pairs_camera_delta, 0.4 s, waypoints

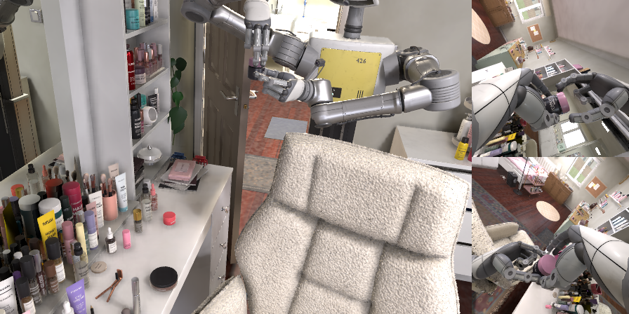R 62 -267 1096, -6 89 46, -4 46 -89, 59, tips 12 13 134, 26 88 136, 7 89 136, -11 44 71. L 62 -231 1114, -92 -38 -13, 9 -50 86, 23, tips 14 -25 133, 17 -79 135, 7 -49 68, -11 -47 60. Camera 921, 6 -89 -45

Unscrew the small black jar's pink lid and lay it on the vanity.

R: position x=+0 y=+2 z=-3 rotation rx=-2.8 ry=+35.2 rz=+18.3 grip=-1 thumb thumb_x=+0 thumb_y=+0 thumb_z=+0 index index_x=+0 index_y=+0 index_z=-1 middle middle_x=+1 middle_y=+0 middle_z=+0 ring ring_x=+0 ring_y=+0 ring_z=+0 | L: position x=+0 y=+1 z=-1 grip=-15 thumb thumb_x=+3 thumb_y=-40 thumb_z=-16 index index_x=+6 index_y=+46 index_z=-19 middle middle_x=+0 middle_y=+1 middle_z=+1 ring ring_x=+0 ring_y=+0 ring_z=+0
